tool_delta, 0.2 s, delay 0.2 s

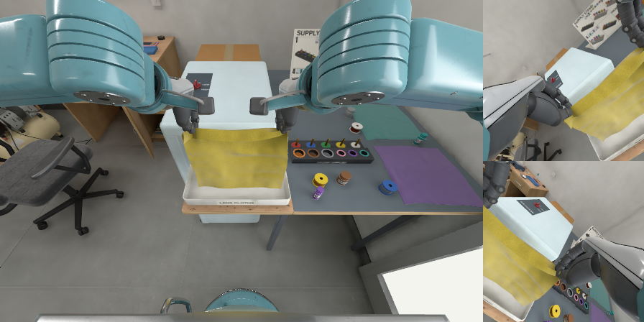R 89 249 296, 0 99 11, 0 -11 99, 0, tips 16 46 122, 23 54 125, 4 53 124. L -108 249 297, 0 99 11, -1 11 -99, 0, tips 18 -44 122, 23 -55 126, 4 -49 123. Base. Head 0 50. Camera 519, 0 77 64, 100 0 0

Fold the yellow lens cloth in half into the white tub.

R501501539503501501500t502518492i497485493m501494497 L499499539497500500500t500482492i497518492m500504498 B500500500 E499500
